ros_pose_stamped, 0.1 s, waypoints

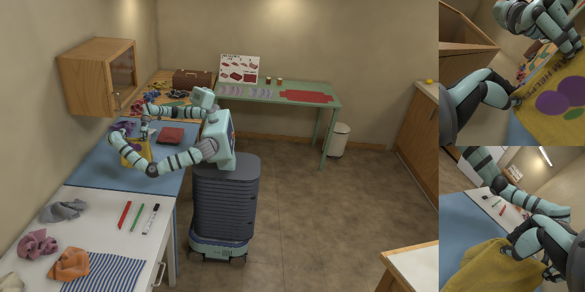R 509 91 193, 1 20 -98, 4 98 20, 3, tips 13 22 104, 17 37 104, 3 38 105. L 633 93 197, 7 -52 -85, -11 85 -52, 1, tips 12 -29 105, 18 -42 106, 3 -43 107. Base. Camera -90 1699 1227, 7 -84 -54, -99 -11 5
right_pose: {position: {x: 0.5087, y: 0.0907, z: 0.1930}, orientation: {x: 0.023, y: 0.994, z: 0.102, w: 0.001}}
right_gripper: {position: 0.0027}
right_thumb: {thumb_x: 0.0130, thumb_y: 0.0219, thumb_z: 0.1040}
right_index: {index_x: 0.0173, index_y: 0.0367, index_z: 0.1036}
right_middle: {middle_x: 0.0035, middle_y: 0.0375, middle_z: 0.1053}
left_pose: {position: {x: 0.6331, y: 0.0930, z: 0.1966}, orientation: {x: -0.065, y: 0.961, z: -0.270, w: 0.021}}
left_gripper: {position: 0.0008}
left_thumb: {thumb_x: 0.0121, thumb_y: -0.0291, thumb_z: 0.1049}
left_index: {index_x: 0.0183, index_y: -0.0422, index_z: 0.1056}
left_middle: {middle_x: 0.0028, middle_y: -0.0428, middle_z: 0.1065}
base: {forward: 0.0000, left: 0.0000, turn_left: 0.000}

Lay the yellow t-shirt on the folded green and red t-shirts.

right_pose: {position: {x: 0.4900, y: 0.0909, z: 0.2090}, orientation: {x: 0.022, y: 0.994, z: 0.105, w: 0.000}}
right_gripper: {position: 0.0008}
right_thumb: {thumb_x: 0.0178, thumb_y: 0.0594, thumb_z: 0.0859}
right_index: {index_x: 0.0143, index_y: 0.0155, index_z: 0.0895}
right_middle: {middle_x: 0.0050, middle_y: 0.0254, middle_z: 0.0974}
left_pose: {position: {x: 0.6144, y: 0.0938, z: 0.2122}, orientation: {x: -0.064, y: 0.960, z: -0.273, w: 0.019}}
left_gripper: {position: 0.0000}
left_thumb: {thumb_x: 0.0179, thumb_y: -0.0690, thumb_z: 0.0819}
left_index: {index_x: 0.0139, index_y: -0.0155, index_z: 0.0893}
left_middle: {middle_x: 0.0048, middle_y: -0.0279, middle_z: 0.0973}
base: {forward: -0.0001, left: 0.0003, turn_left: 0.000}
